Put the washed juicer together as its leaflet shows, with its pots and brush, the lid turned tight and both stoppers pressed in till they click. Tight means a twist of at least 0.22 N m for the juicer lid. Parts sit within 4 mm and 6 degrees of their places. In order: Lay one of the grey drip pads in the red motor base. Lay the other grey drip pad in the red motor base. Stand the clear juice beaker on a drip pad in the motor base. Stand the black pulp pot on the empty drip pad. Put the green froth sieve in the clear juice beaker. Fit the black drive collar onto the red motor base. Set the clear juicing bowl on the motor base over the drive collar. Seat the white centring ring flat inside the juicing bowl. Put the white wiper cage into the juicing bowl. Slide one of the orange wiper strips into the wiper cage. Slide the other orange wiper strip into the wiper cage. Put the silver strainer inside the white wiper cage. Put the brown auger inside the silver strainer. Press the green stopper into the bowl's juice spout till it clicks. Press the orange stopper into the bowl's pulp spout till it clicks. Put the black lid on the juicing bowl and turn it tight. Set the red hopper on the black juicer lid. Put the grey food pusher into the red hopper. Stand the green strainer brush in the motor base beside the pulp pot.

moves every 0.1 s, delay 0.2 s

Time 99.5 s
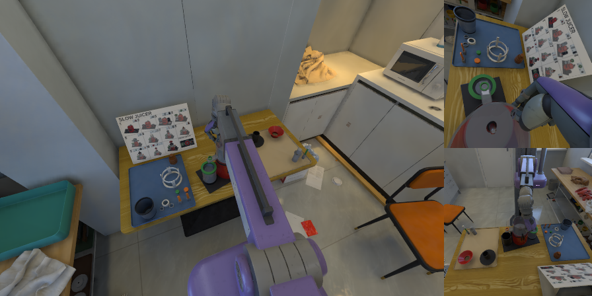C549 R496675416538591484415542533000t515542621i522556621m506554622r492528565l483531556e508618394 E480549

R501498498499497501500
R501498498499497501500
R500498499499498501500
hold
hold
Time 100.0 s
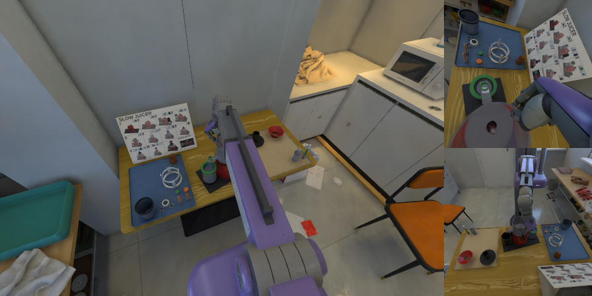C549 R496675416537591484413540529000t515542621i522556621m506554622r492528565l483531556e508618395 E480549

hold
hold
hold
R501500499500500500500
R502501499499500501500t501534478i498486494m498481489
R502504499
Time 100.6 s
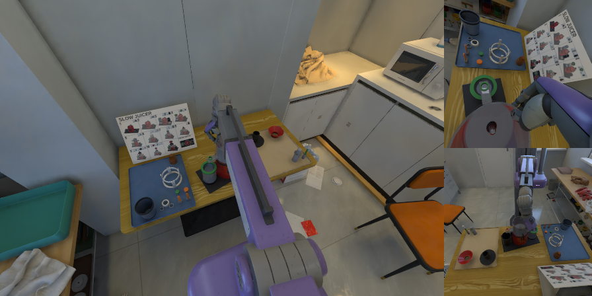C549 R496675416537592484413540529000t515542621i522556621m506554622r492528565l483531556e508618395 E480549

R501507500
R500509500
R500508500
R501504499
hold
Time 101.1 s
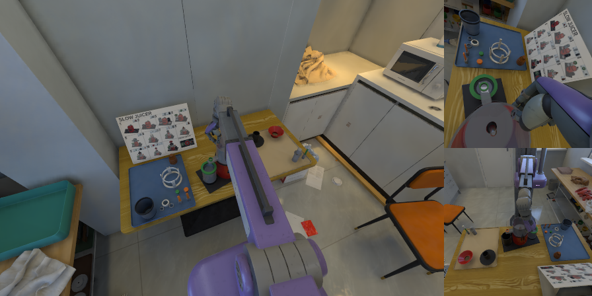C549 R496678416536592483413539529000t514542621i521556621m507554622r492528565l483531556e509621396 E480549

hold
hold
R501499499500500500500t501527485i500489496m498485492
Rt500510496i500496499m499495498r500500499l500500501
Rt500499500i499500500m500501500r500499500l501500500
Ri499501500r500500499l501500500
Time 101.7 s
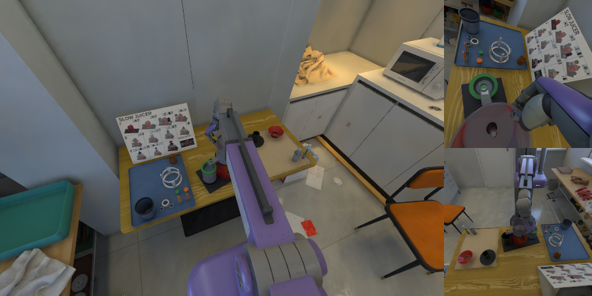C549 R497679416536592484413539529000t515541621i523556621m507554622r492528565l483531556e509621395 E480549

Ri499501500m500501500r500500499l501500500
Rt500500499i500501500m500501500r500501500l500500501
Rt499498499i500503500m500503500l500500501
Rt500492500i501510501m500509500r500500503l500500505
Rt500487500i501514501m500512500r500500503l500500505
Rt500491500i502511501m500508500r499502509l499501509
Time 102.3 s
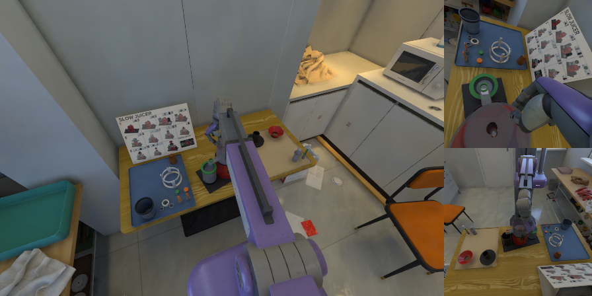C549 R497679416536592483413539529008t514537621i521561622m507559622r492529566l483531557e509621395 E480549

Rt500496501l500501506
Rr499502506
Ri501500501r500501503l500501502
Ri500499500r500501503l500501505
Ri500498500
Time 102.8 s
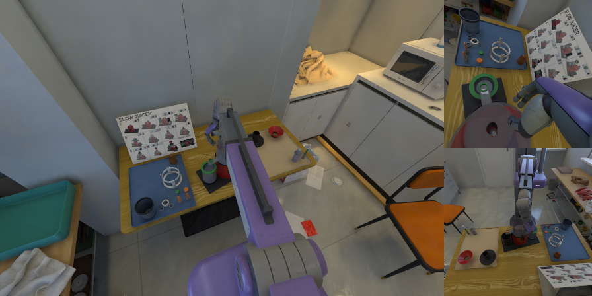C549 R497679416536592483413539529026t514528622i524572623m507567622r491531576l483531566e509621395 E480549

Ri500497500
Ri500497500
Ri500497500l500500501
R500492499
R500478499
R500466499
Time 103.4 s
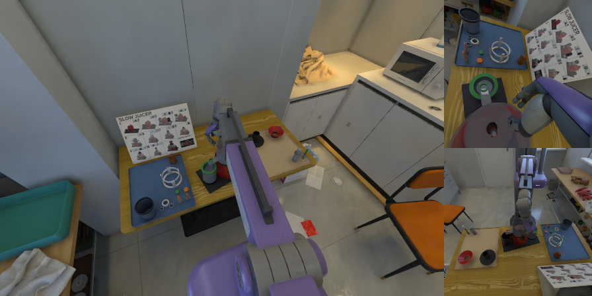C549 R497678416536592483413539529024t514528622i524567623m507567622r491532579l482532570e509621395 E480549

R501462500
R501469500
hold
R501495499
hold
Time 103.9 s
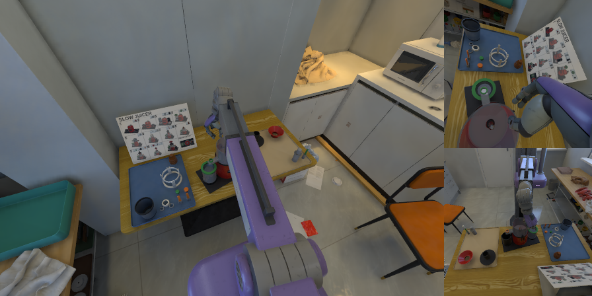C549 R496664416536592484413539529024t514528622i524567623m507567622r491532579l482532570e509609395 E480549

hold
B497502499
B488509499
B476519500
B465528501
R499498497501500500500 B458534500
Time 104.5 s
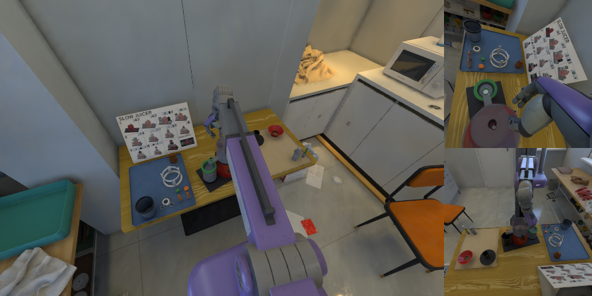C549 R495665412536592483413539528024t514528622i524567623m507567622r491532579l482532570e507609390 E480549

B454536500
B456534500
B462529500
B472522500
B484513500
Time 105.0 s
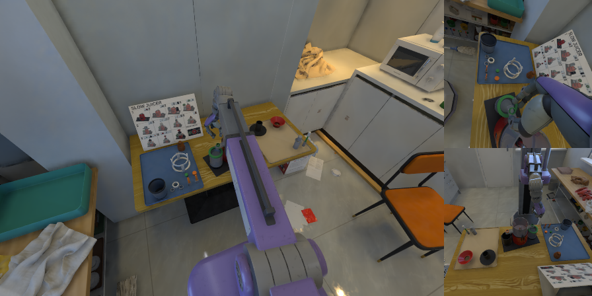C548 R490663414536592484412539528024t514528622i524567623m507567622r491532579l482532570e503609393 E480549

hold
hold
hold
hold
hold
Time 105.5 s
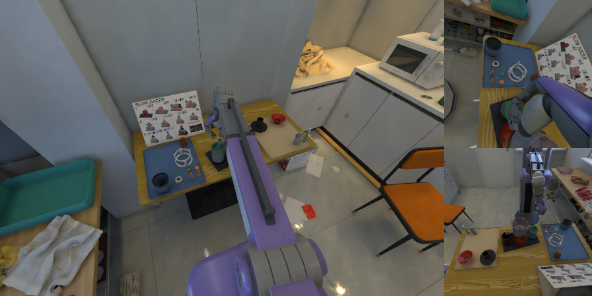C549 R490669418536592484413539529024t514528622i524567623m507567622r491532579l482532570e502613397 E480549

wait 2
Rt501498500i500503500
Rt500490502i499512501m499492496
Rt500476502i497525499m498481487
Rt500468500i495530496m499475476
Rt501473498i495524495m501481473
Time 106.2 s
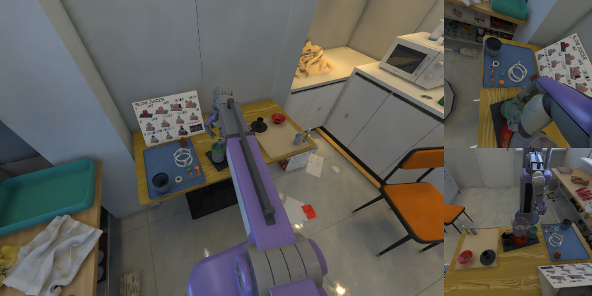C549 R489668418536592484413539529036t514518624i523579624m505558618r491532579l482532570e502613397 E480549

Rt501483497i495513496m501488479
Rm501494488
Rt500497499m500497494
Rt499501500
R494507496501503501500t499505500i499497501
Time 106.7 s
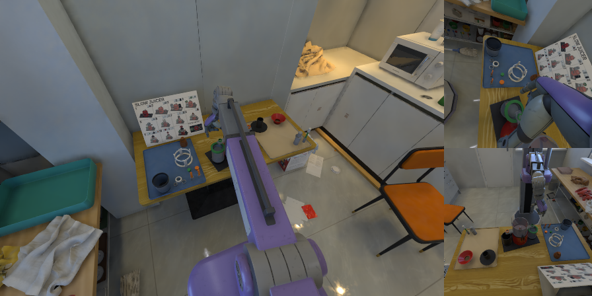C549 R489668418536592484413539529064t515490622i516603618m506536588r491532579l482532570e502613397 E480549

R483519492502508503500t500508500i500494502
R472530487503512505500t500510500i499491503
R467536485504515506500t500510499i500492502
R465538483505516507500t500510494i500493502
R465539483505516507500t500511487i500493496
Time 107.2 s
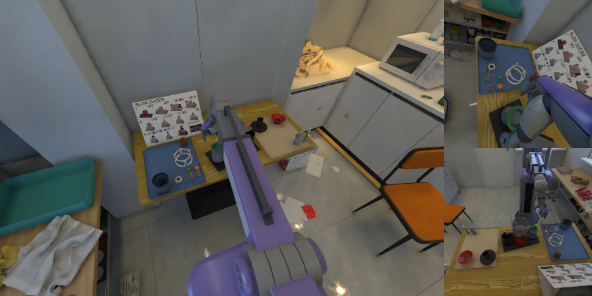C549 R480679414529594482416534542049t515501622i515595621m506536587r491532579l482532570e497622390 E480549

R464539483505516507500t501510487i500491490
R463540483506516506500t500505491i500490485
R463539483506517506500t500501499i501493491
R464539483507517506500t501510498i501491501m501499498r500499497l500500499
R464539482507516505500t500503498i500500498m501500500r500500499l500501501
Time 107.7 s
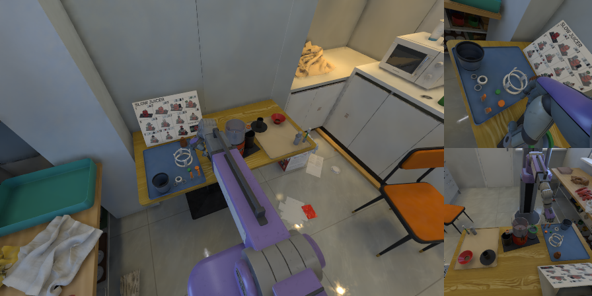C549 R462698407515598484428522566029t516514608i515581609m506536587r491532579l482532570e486640376 E480549

R464540482507516505500t500502500i500498499l500500501
R463540483507516505500t500507498i502490493m500499497r500499497l501500499
R463539483507516504500t500498500i500501497m499500500r500499500l500500501
R464538483507516504500t500503499i500500499r500500499l500500501
R466536483507515504500t500495500i499507499m500501502r500500501
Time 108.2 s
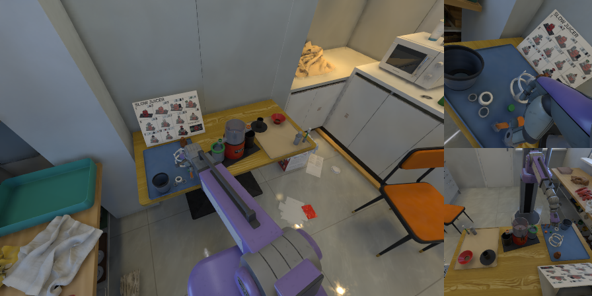C549 R444718399505600492447509585017t516522606i517573606m506535585r491531577l482532569e472658361 E480549

R474530487506511503500i500503499l500501501
R484522492504507502500
R493515497502504501500
R498510499
R500505500
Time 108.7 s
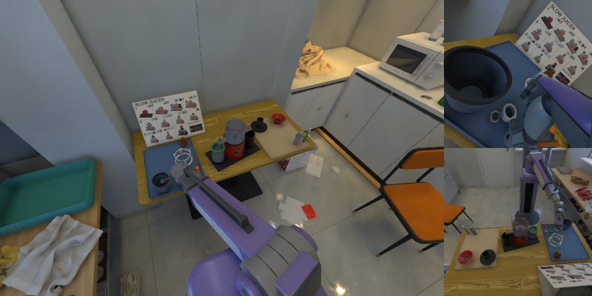C549 R432732394500600500462500593025t516517606i516579605m506536587r491531579l482532570e461671352 E480549

hold
hold
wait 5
R502508500500503501500
R503516500500505501500
R503518500
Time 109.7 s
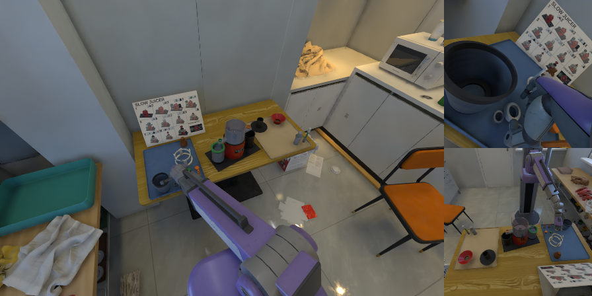C549 R432733394500600500463500593025t516517606i516579605m506536587r491531579l482533570e460673352 E480549

R502512500500502500500
hold
hold
hold
Rt501501500i500498500
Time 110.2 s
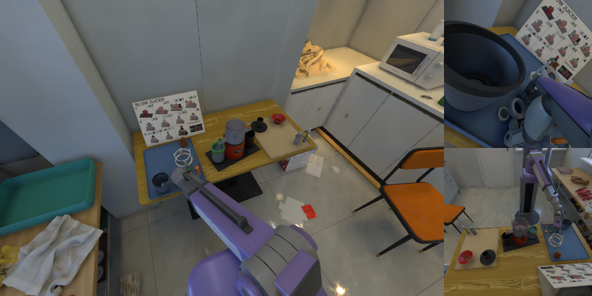C549 R432739395500600500467500595025t516518606i516579605m506536587r491531579l482533570e460677352 E480549

Rt501504498i500495500
hold
Rt501504498i501495500
R501500499t501505499i501495500
Ri501495500
Rt500501500i500499500
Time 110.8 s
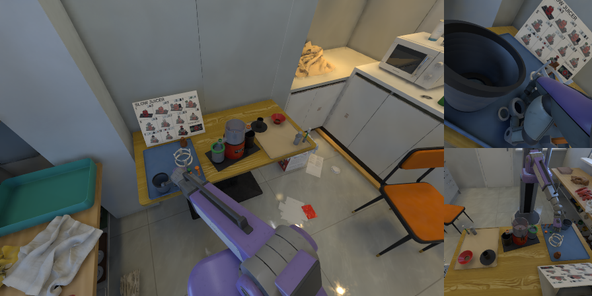C549 R432739395499600500468500595018t517522604i517574606m506536587r491531579l482533570e460678352 E480549

Rt499502499i500496498m500499499r500500498l501500499
Rt500503499i501495498m500498496r500499496l501499496
hold
Rm500498496r500499496l501499496
Rm500498496r500499496l501499496
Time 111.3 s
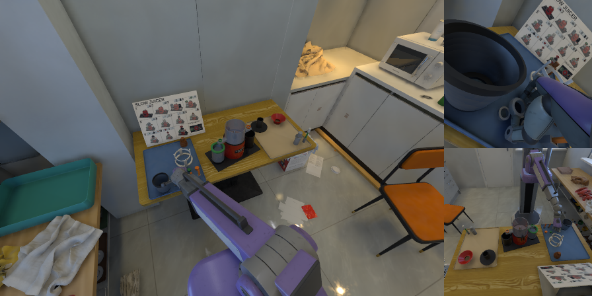C549 R433739394500600500467500595016t517524604i517574605m506535584r491531576l482532567e460678352 E480549

Rm500498496r500499496
Rm500499496r500499496l501500496
R502491501m500499496r500499496l501500497
R505474503500501500500m500499496r500499496l501500497
R512459507500502500500t500504499m500500497r500499496
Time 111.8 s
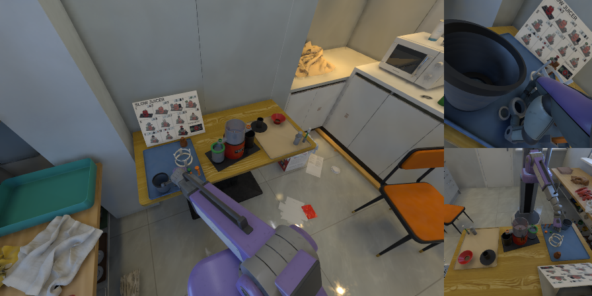C549 R433739394500600500467500595014t517523604i517573605m507532578r492529570l483531561e460677352 E480549

R522452514500504500500
R531451520500506500500m500501498r500500497
R535451522500507500500
R536451523500507500500
R536452523500507500500
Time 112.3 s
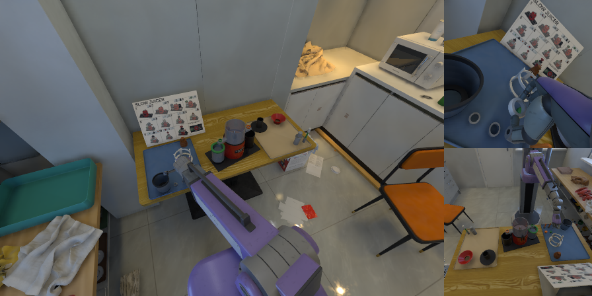C549 R443717401499600500474500597014t517523604i517573605m507533574r492528567l483531559e468659356 E480549

R536453523500507500500
R536453523501507499500
R538454524501507499500
R539457525500508500500
R541461527500508500500
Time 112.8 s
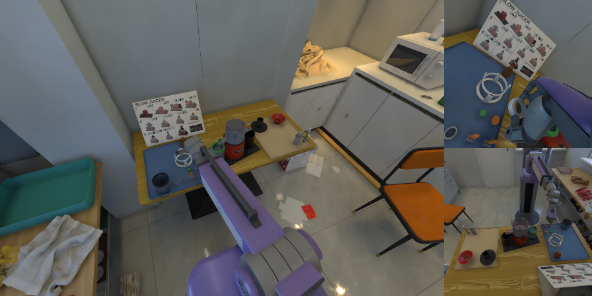C549 R460694412500600500486500599014t517523604i517573605m507533573r492528567l483531559e480640363 E480549

R543464528500509500500
R546468530501509499500
R548473531501509499500
R550479532500509499500
R551486533500510500500
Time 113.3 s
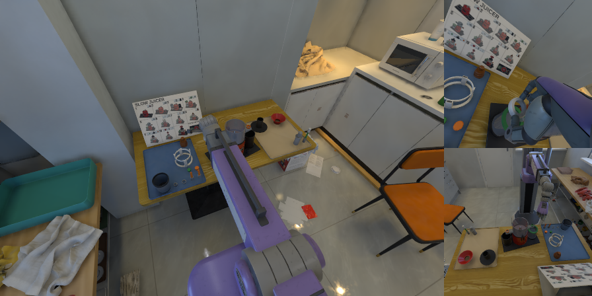C549 R481678426499600500500500600014t517523604i517573605m507533573r492528567l483531559e493627375 E480549

R553492534500511500500
R553495534501511500500
R550500532501510499500
R545507528501508499500
R533517521500506499500
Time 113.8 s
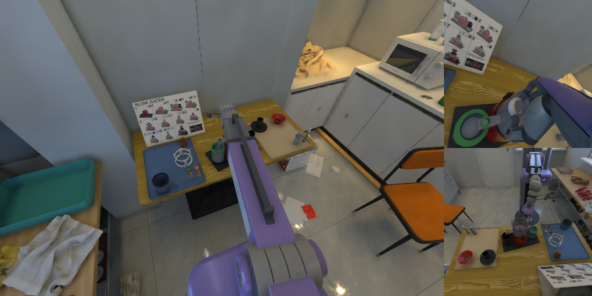C549 R506674442499600500517500599014t517523604i517573605m507533573r492528567l483531559e510623389 E480549

R518526511
R506530504501502500500
R501528500
R500521499
R500514499
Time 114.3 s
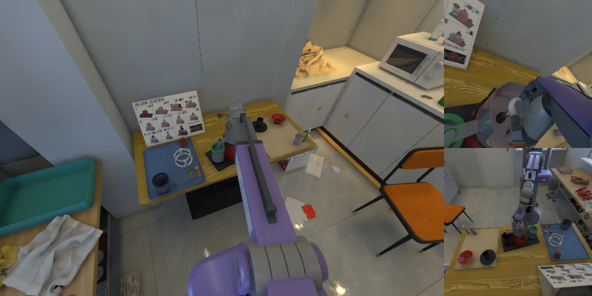C549 R515685448499600500523500597014t517523604i517573605m507533573r492528567l483531559e515633395 E480549

R500508499
hold
hold
hold
hold
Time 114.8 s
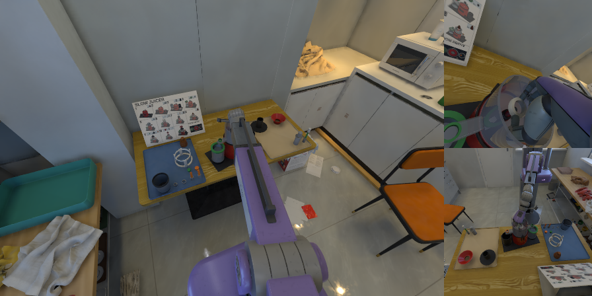C549 R515690448499600500523500597014t517523604i517573605m507533573r492528567l483531559e515637395 E480549

hold
hold
hold
R500499499
R499499499t501505498i500496499m500500499r500501498
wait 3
R502502499
R502506498499500500500
R502511498
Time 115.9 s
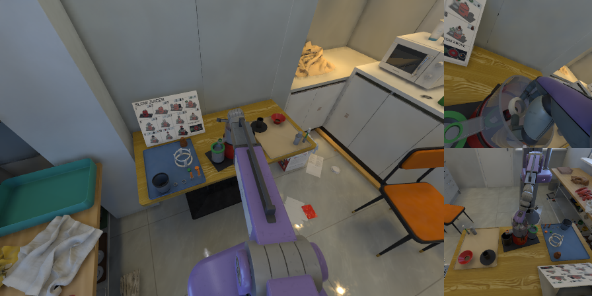C549 R515690448499600500523500597014t518524604i517573605m507533573r492529567l483531559e515637395 E480549

R501515499
R501515499
R500512499
R500506499
hold
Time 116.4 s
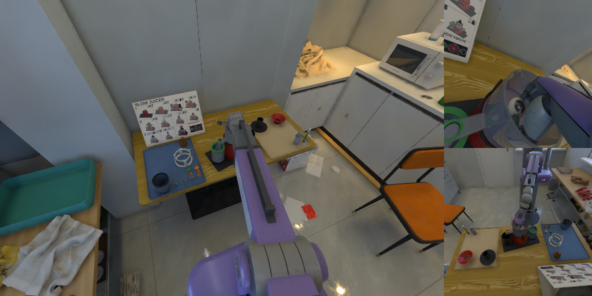C549 R515696448499600499523501597014t518524604i517573605m507533573r492529567l483531559e515642395 E480549

hold
hold
Rt500502500i500498500
Rt499500500i500501500r500499500l500499500
Rt500499500r500500501l500500501
Rr500501500l500501500
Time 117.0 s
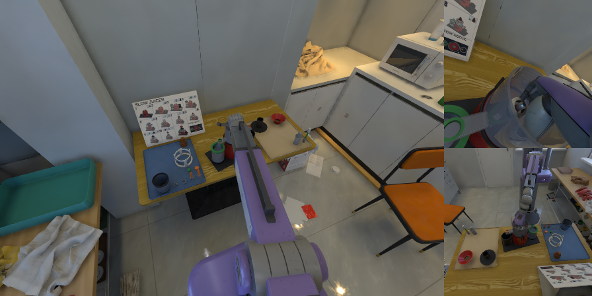C549 R515697448499600499523501597015t518524604i517574605m507533573r492529567l483531559e515642395 E480549

Rt500499500i500501500r500501499l500501500
Rt500498501i500502500r500500499
Rt499494502i499506500m500500501r500499500l500500501
Rt498488505i498511506m500501507r500500505l500500502
Rt496484507i498515510m500502510r499501507l500499506
Rt496482506i499514508m500503510r499502508l499501507
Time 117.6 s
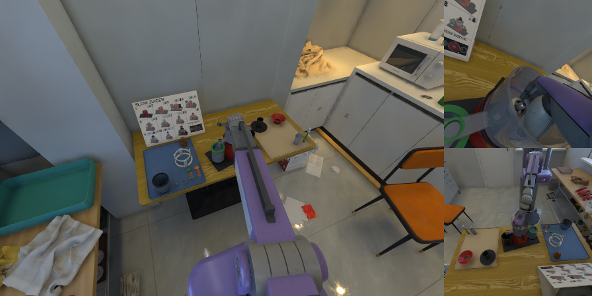C549 R515697447499600499523501597016t517523605i516576606m507533573r492529567l483531559e515643395 E480549

Rt495481504i500510505m500502507r499502506l499501507
Rt494481502m500502504l500502507
Rt494480500i501503500m500501503r500501502
Rt497491499i501496497
Rt498498498i501493501m500500501r500500499l500500501
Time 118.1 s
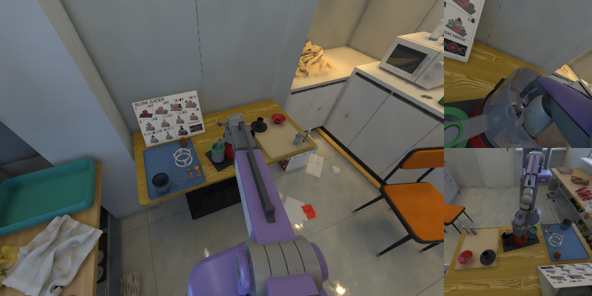C549 R515697448499600500523500597033t517515614i514591617m507536585r491531577l482532569e515643395 E480549

Rt499502497i501492501m500498496r500499496l501499497
hold
Rt499501498i500494499m500498496r500499496l501499496
Rt500504498i501492498m500498496r500499496l501499496
Rt500506498i501490498m500499496r500499496l501500496
